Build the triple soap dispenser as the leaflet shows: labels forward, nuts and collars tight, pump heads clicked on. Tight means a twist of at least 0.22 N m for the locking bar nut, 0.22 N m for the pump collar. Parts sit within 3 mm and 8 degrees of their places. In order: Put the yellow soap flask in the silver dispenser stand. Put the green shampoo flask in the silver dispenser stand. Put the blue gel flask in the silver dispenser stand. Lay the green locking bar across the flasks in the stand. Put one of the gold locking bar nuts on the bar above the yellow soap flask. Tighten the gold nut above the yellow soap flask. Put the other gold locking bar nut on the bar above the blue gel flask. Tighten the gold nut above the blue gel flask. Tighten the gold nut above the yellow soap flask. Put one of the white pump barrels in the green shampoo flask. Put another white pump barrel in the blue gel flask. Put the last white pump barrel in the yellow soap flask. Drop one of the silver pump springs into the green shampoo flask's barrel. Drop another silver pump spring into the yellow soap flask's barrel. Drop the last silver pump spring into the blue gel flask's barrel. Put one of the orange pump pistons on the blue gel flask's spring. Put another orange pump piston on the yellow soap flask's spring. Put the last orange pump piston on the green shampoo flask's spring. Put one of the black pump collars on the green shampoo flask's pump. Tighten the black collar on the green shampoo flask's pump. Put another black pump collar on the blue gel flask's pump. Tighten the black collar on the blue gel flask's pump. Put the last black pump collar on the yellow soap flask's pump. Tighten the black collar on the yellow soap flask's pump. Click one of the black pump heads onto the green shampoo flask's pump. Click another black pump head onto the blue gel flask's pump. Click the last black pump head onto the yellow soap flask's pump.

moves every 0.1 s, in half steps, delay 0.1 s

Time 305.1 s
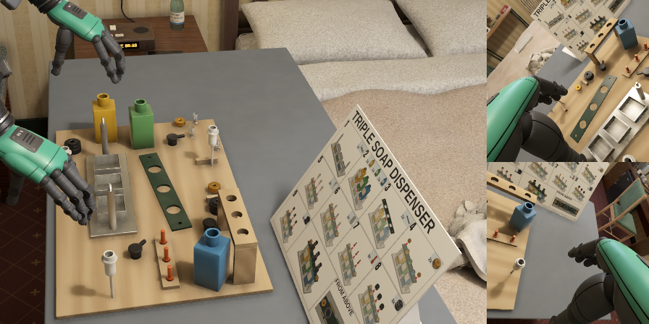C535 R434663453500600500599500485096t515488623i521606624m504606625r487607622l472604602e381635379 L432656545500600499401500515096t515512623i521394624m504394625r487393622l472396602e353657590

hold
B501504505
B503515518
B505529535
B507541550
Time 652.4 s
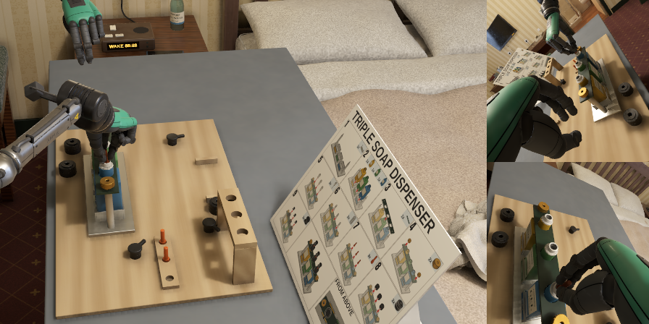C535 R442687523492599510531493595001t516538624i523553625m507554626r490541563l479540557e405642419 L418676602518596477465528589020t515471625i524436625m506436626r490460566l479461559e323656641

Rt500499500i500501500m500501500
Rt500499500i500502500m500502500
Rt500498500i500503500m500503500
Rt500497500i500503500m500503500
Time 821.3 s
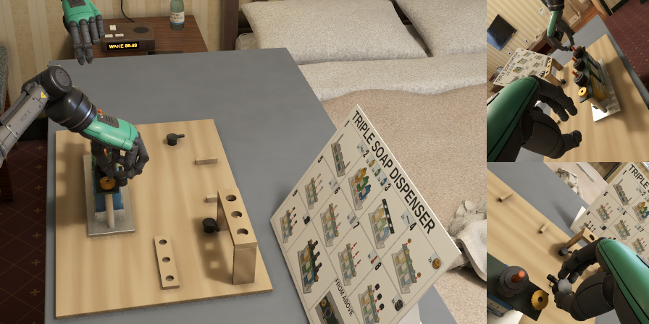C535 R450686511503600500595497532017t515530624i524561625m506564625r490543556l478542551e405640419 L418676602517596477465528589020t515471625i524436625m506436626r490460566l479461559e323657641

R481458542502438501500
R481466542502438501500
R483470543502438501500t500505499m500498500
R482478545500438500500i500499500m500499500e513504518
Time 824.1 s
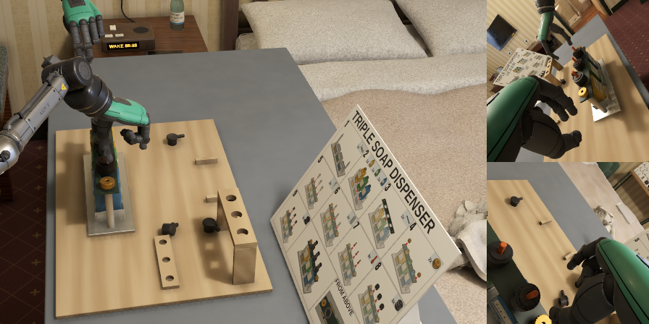C535 R453685520501600501581499558035t515512624i515582625m506543574r490541566l479539560e408641423 L418676602517596477465528589020t515471625i524436625m506436626r490460566l479461559e323657641

R546556476500562500500t500509500i500495500
R546562476499562502500t500501500i500495500
R546566476499562502500t500502500i500496500
R543568477498560499500
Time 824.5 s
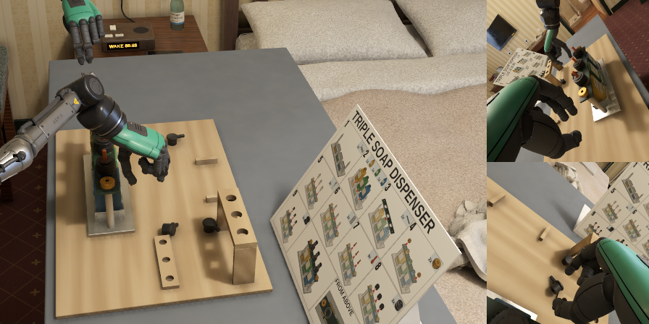C535 R463697515500600500599500516022t515521624i515573625m506543574r490541566l479539560e411642429 L418676602518596477465528589020t515471625i524436625m506436626r490460566l479461559e323657641

R538562479498552499500t501507499i501493499m500501498r500500499l500501498e520516540
R532550482498544499500t500501500i500499500m500501500r500500501l500501500e517510538
R523536487500532500500t500504499i500495499m500501500r500499500l500500499
R514524494500520500500t500498500i500502500m500500501r500500501l500500501
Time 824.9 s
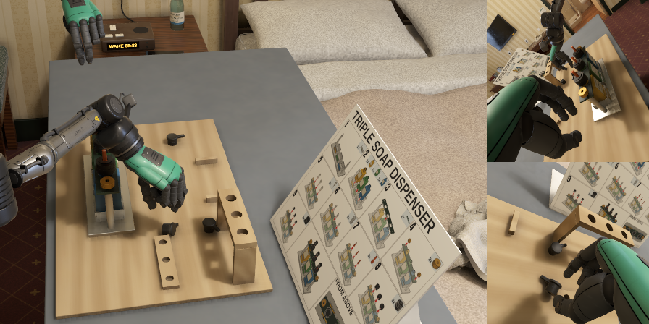C535 R471709511500600500598500480016t515525624i515568625m506544573r490541566l479539559e415645437 L418676602517596477465528589020t515471625i524436625m506436626r490460566l479461559e323657641

R506510496500510500500i500502500
R501502498
hold
R500498500
R500502500
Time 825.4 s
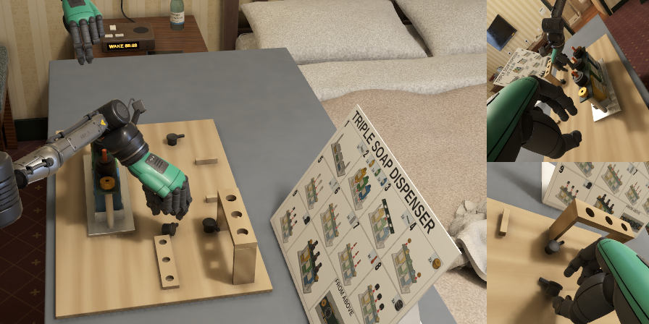C535 R472711510500600500596500474018t515524624i515570625m506544574r490541566l479539560e416647439 L418676602518596477465528589020t515471625i524436625m506436626r490460566l479461559e323657641

R499510502
R499520502
R500530500
R498534499498502499500
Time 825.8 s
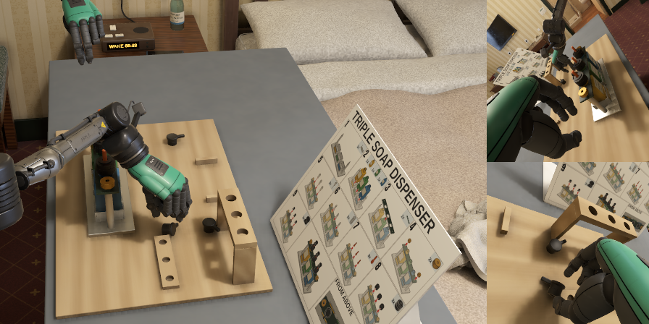C535 R472713511500600500597500474018t515523624i515570625m506544574r490541566l479539560e416648439 L418676602518596477465528589020t515471625i524436625m506436626r490460566l479461559e323657641

R498530499
R500518500
R500508500
hold
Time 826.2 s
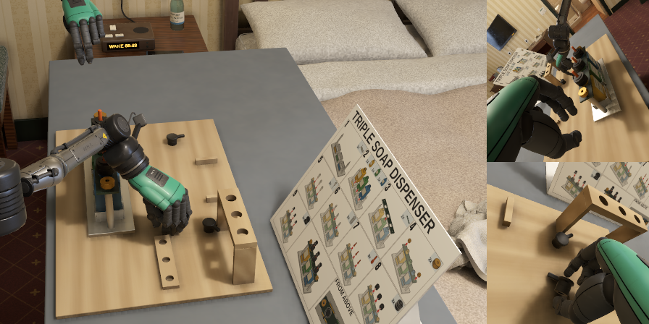C535 R472719511500600499596500473018t515523624i515570625m506544574r490541566l479539560e417650440 L418676602517596477465528589020t515471625i524436625m506436626r490460566l479461559e323657641

hold
Rt500504500i500497500
hold
hold
Rt500503500i500497500
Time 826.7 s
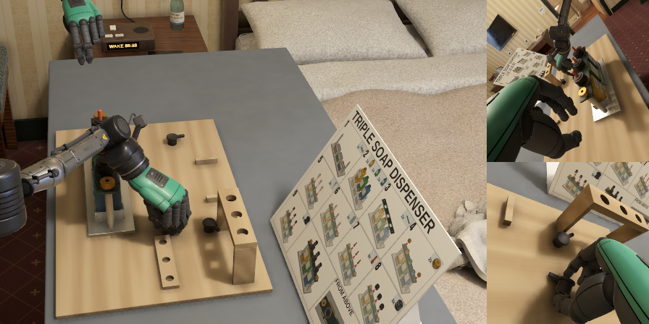C535 R472720511500600499596499473013t515527624i516567625m506544574r490541566l479539560e417650440 L418676602517596477465528589020t515471625i524436625m506436626r490460566l479461559e323657641

hold
Rt500503500i500497500
Rt500503500i500497500
Ri500497500
Rt500499500i499500500
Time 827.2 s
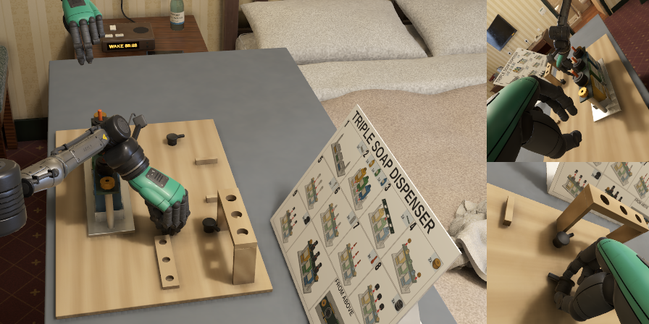C535 R472720511500600499596499473009t515530624i516565625m506544574r490541566l479539560e417650440 L418676602517596477465528589020t515471625i524436625m506436626r490460566l479461559e323657641

Rt500504499i500496499m500500499r500500498l500500499
Rt500506498i501494498m500500497r500500497l501500497
Ri501493498
Rt500506499m500500497r500500497l501500497
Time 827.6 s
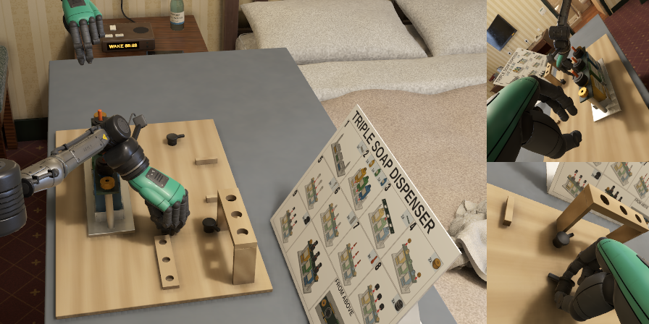C535 R472720511500600499596499473008t515531624i516563625m507544572r490541564l479539558e417650440 L418676602517596477465528589020t515471625i524436625m506436626r490460566l479461559e323657641

Rm500500497r500500497
Rm500500497l500500498
Rm500500497r500500497l500500498
hold
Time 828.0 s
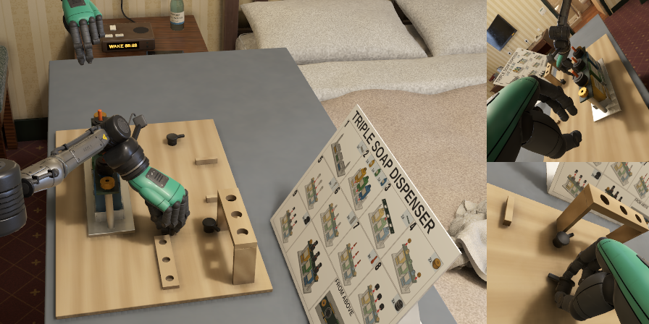C535 R472720511500600499596499473008t515531624i515563625m507544568r490540560l479539555e417650440 L418676602517596477465528589020t515471625i524436625m506436626r490460566l479461559e323657641

Rm500500497r500501498l500501498
hold
hold
R499496502t501506499i501495499m500501499r499501499l500501499
R500490504500502500500
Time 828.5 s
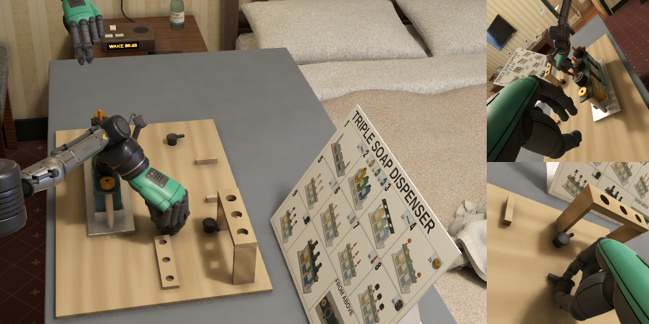C535 R472720511500600499596499473008t515531624i515563625m507544565r491541558l479540553e417650440 L418676602517596477465528589020t515471625i524436625m506436626r490460566l479461559e323657641

R497488514500514500500
R492490525500530500500i501493498r500501499e508494545
R489494535500546500500e512498569
R488496541500556500500e512506582
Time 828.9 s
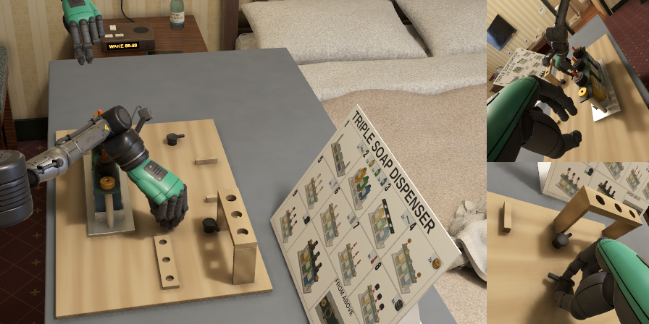C535 R471717514500600499591499459008t515531624i516564625m507545564r490542557l478541552e418650445 L418676602518596477465528589020t515471625i524436625m506436626r490460566l479461559e323657641

R488502541500558500500e509512588
R490502537500552500500
R491504527500536500500
R494508515500520500500
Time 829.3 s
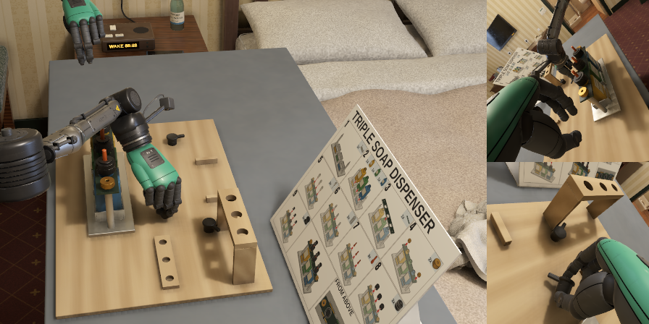C535 R469718522500600500568500427008t515531624i516563625m507545564r490543557l478541552e420652462 L418676602517596477465528589020t515471625i524436625m506436626r490460566l479461559e323657641

R497508505498510499500
R500506500
hold
hold
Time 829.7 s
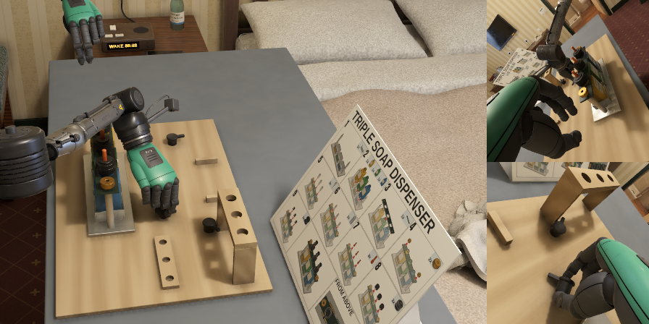C535 R468719524500600499563499423008t515531624i516563625m507545564r490543557l478541552e420654467 L418676602518596477465528589020t515471625i524436625m506436626r490460566l479461559e323657641

R500500500
hold
hold
Rt501503499i500497499
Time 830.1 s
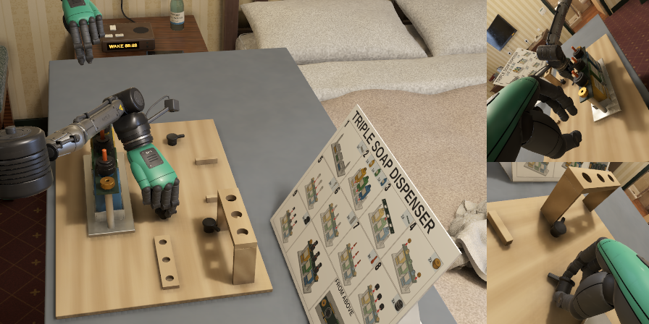C535 R469720524500600499564499423008t515531624i516563625m507545564r490543557l478541552e420654467 L418676602518596477465528589020t515471625i524436625m506436626r490460566l479461559e323657641

Rt500501500i500500501
Rt500499500i500501500
Rt500498500i500501500
Rt500498500i500502500
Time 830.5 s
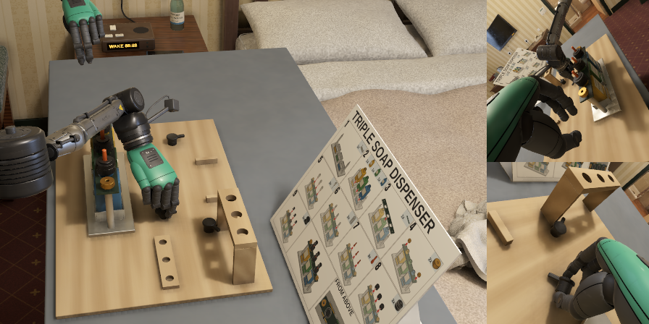C535 R469719524500600499564499423010t515530625i516565625m507545564r490543557l478541552e420654467 L418676602518596477465528589020t515471625i524436625m506436626r490460566l479461559e323657641

Rt500497500i500503500
Rt500496500i500504500m500500501r500500501l500500501
Rt500496500i500502500m500499505r500500503l500500503
Ri500501500m500499507r500500504
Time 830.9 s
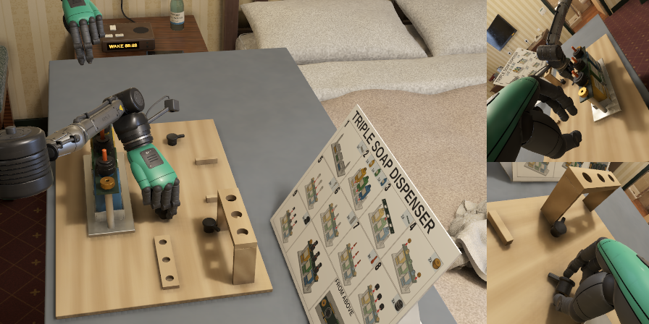C535 R469720524500600499564499423016t515526624i516568625m507545565r490543558l478541553e420654467 L418676602517596477465528589020t515471625i524436625m506436626r490460566l479461559e323657641

Ri500501500m499499507r500498505l501498505
Rr500499503
Rr500500502
Rm500500502r500500502l500500502
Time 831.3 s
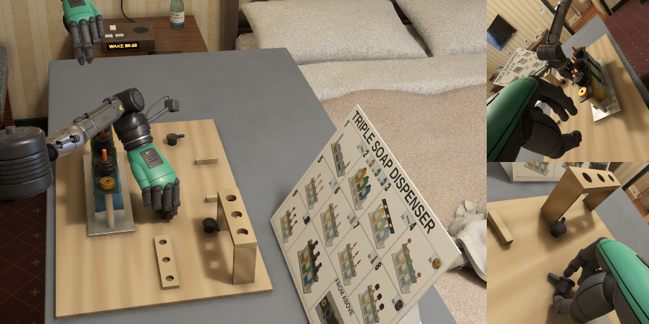C535 R469720524500600499564499423017t515524624i516570625m506543573r490541563l479539558e420654467 L418676602517596477465528589020t515471625i524436625m506436626r490460566l479461559e323657641

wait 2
R498490499t500496500i500503500r500499501
R498480499503496499500
R498474499504488497500t500497500
R499472497505478494500i499501500
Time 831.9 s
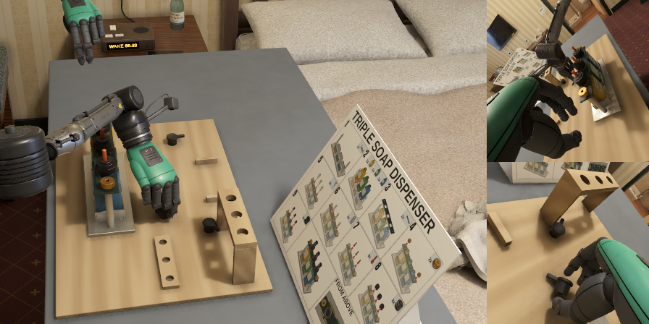C535 R468718524501600499564499424021t515522624i516572625m506543574r490540566l479539559e420653466 L418676602517596477465528589020t515471625i524436625m506436626r490460566l479461559e323657641

R500472496509466491500
R501474494514456489500e495478427
R500482491517448489500e489482411
R500488491519444489500e484492404
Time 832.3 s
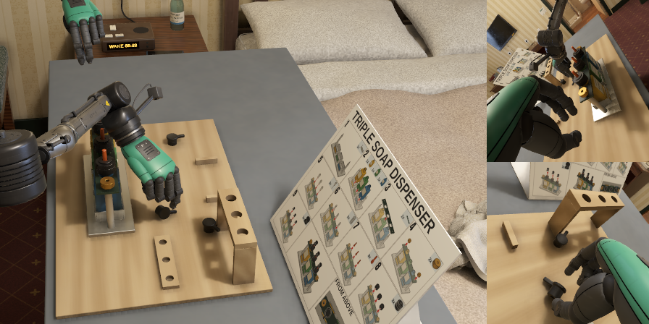C535 R469712523506600507580499441023t515521624i515573625m506543574r490540566l479539559e419649455 L418676602517596477465528589020t515471625i524436625m506436626r490460566l479461559e323657641

R501496489522442491500
R503494490523442494500
R504498488524442497500
R505498489523440498500
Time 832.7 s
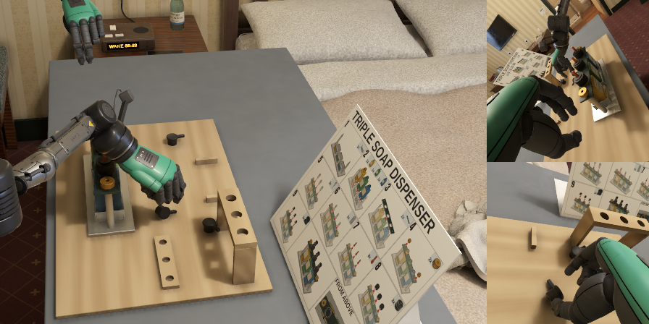C535 R469710522506597524598500479023t515521624i515573625m506543574r490540566l479539559e415650435 L418676602518596477465528589020t515471625i524436625m506436626r490460566l479461559e323656641

R505498489524440501500e470520435
R505500489525440504500e476518451
R509498491524444506500
R511498492521448507500
